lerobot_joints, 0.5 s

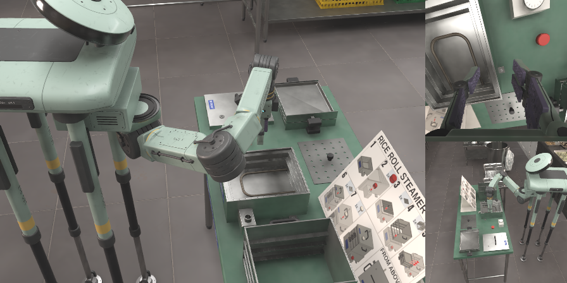R joints 49 110 -73 121 -64 93 -101, 585 111 162, 0 0 -100, 5 100 0, 54. Torso joints 618. Base. Camera 498 -1045 1125, -4 75 -65, 100 5 -1
{"j1.pos": 48.8, "j2.pos": 110.4, "j3.pos": -72.6, "j4.pos": 121.4, "j5.pos": -63.6, "j6.pos": 93.5, "j7.pos": -100.7, "grip.pos": 45, "t1.pos": 618.0, "forward.pos": 0.0, "left.pos": 0.0, "turn_left.pos": 0.0}

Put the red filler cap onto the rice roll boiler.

{"j1.pos": 29.7, "j2.pos": 107.2, "j3.pos": -80.8, "j4.pos": 121.0, "j5.pos": -70.6, "j6.pos": 88.8, "j7.pos": -82.6, "grip.pos": 41, "t1.pos": 617.9, "forward.pos": -0.1, "left.pos": -0.1, "turn_left.pos": 0.0}
